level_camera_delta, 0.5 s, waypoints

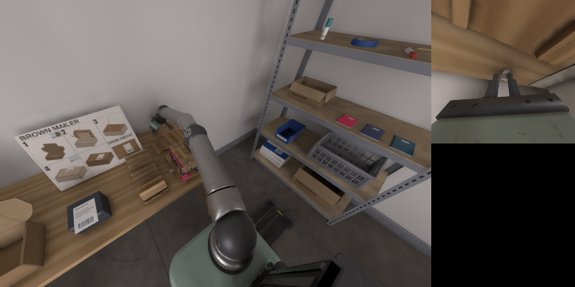R -429 668 773, -55 81 20, -34 0 -94, 19. Base. Camera 1490, 0 72 69, 100 0 0

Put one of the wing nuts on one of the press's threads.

R506486496499500500481 B500500500
